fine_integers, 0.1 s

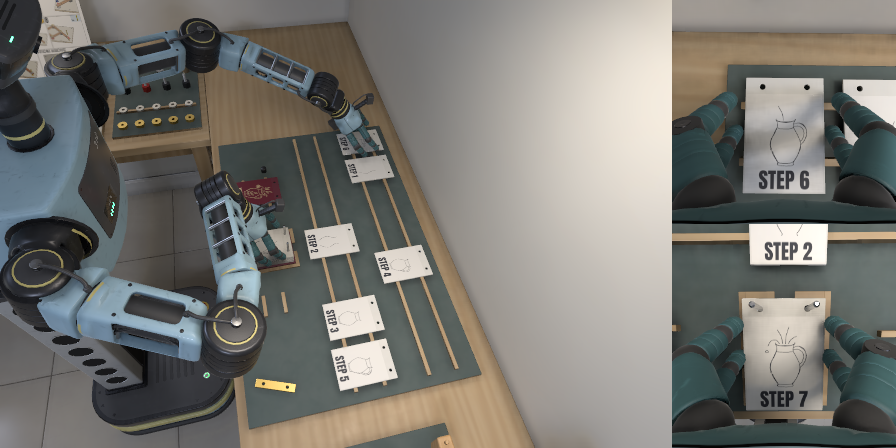R 405 -46 849, 40 0 -92, 0 -100 0, 74, tips 19 -45 131, 19 45 131, -19 47 131, -19 -48 131. L 720 264 833, 57 0 -82, -1 -100 0, 86, tips 19 51 132, 19 -51 131, -19 -51 131, -19 51 131. Base. Camera 384 -607 1711, 17 55 -82, 97 -23 5
40499,-4576,84931,30752,-62,6392,7365,1858,-4484,13109,1857,4501,13140,-1857,4712,13068,-1857,-4755,13066,71996,26369,83348,29937,-92,9444,8601,1857,5136,13151,1857,-5084,13129,-1857,-5124,13144,-1857,5112,13137,0,0,0

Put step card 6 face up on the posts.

40527,-4550,84835,30750,-80,6409,7779,1858,-5094,13108,1857,5120,13139,-1857,3321,13214,-1857,-3339,13209,71983,26397,83178,29936,-88,9418,8525,1857,4947,13149,1857,-4901,13126,-1857,-4929,13146,-1857,4925,13135,-24,-16,1
